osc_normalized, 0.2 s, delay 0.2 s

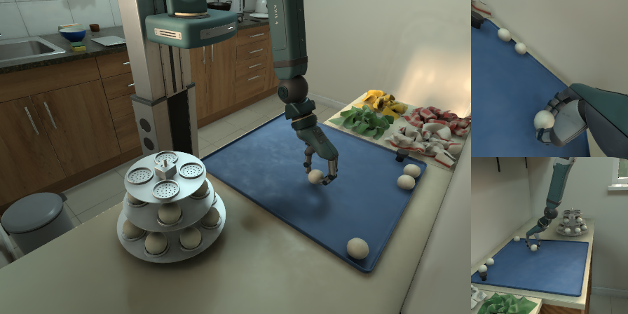R 613 -173 42, 0 0 -100, 95 -32 0, 35, tips 15 22 124, 21 72 126, 4 71 125. Base. Camera 701 -770 494, -40 70 -59, 85 52 3

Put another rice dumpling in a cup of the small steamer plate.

[-0.152, -0.203, 0.127, -0.003, -0.002, -0.114, 0.60, 0.000, 0.000, 0.000, 0.000, 0.000, 0.000, 0.000, 0.000, 0.000, 0.000, 0.000, 0.000]
